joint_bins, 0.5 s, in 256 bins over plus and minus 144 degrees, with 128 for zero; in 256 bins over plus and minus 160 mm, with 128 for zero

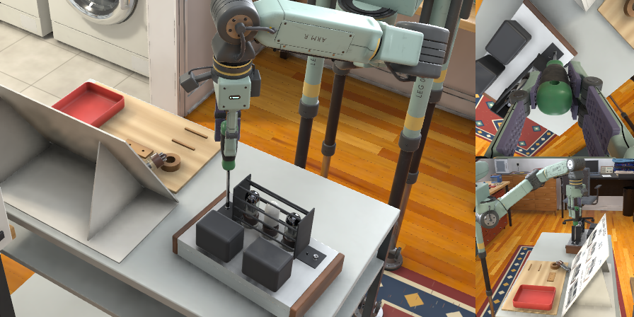R joints -39 119 76 83 62 106 5, 729 -76 224, 0 0 -100, -83 -56 0, 31. Torso joints 608. Base. Camera 1631 356 1037, -69 -32 -65, -45 89 4

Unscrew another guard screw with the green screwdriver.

127 129 129 128 127 127 72 40 129 128 128 128
